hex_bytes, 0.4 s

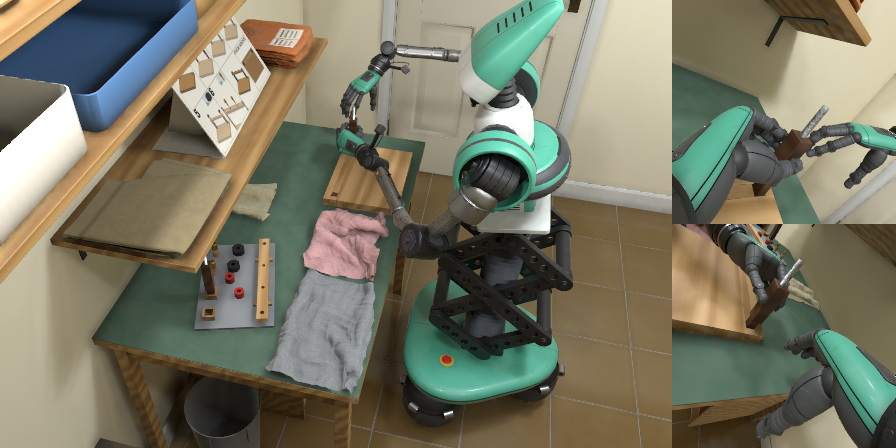R 94 1200 1889, -13 98 -13, -70 -18 -69, 96, tips 15 -12 123, 21 104 125, 4 107 125, -12 107 121, -28 104 102. L 62 1180 1753, 16 25 95, 96 19 -21, 18, tips 22 -31 126, 21 -66 127, 4 -63 127, -13 -60 122, -27 -67 109. Base. Camera 1286, 0 67 74, 100 0 0

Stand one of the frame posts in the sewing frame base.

8008008008008008000008008008008008008008008008008008008008008008007E17FE801800800800F78800800800800800800800800800800800800800800800800800800
